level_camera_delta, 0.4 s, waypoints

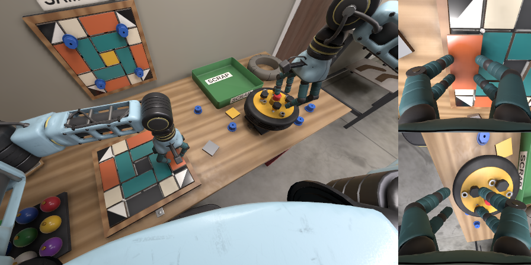R 277 312 332, -1 100 0, -25 -1 97, 42, tips 19 -29 131, 19 29 131, -19 29 131, -19 -29 131. L -94 465 210, 0 100 0, -88 0 -48, 32, tips 18 24 130, 19 -24 131, -19 -24 131, -19 24 131. Base. Head -14 57. Camera 532, 0 84 54, 100 0 0

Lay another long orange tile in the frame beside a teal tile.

R500500500500500500499t500500500i500500500m500500500r500499500 L499523499500500500485t500481493i500529488m500529488r500471488 B500500500 E501500
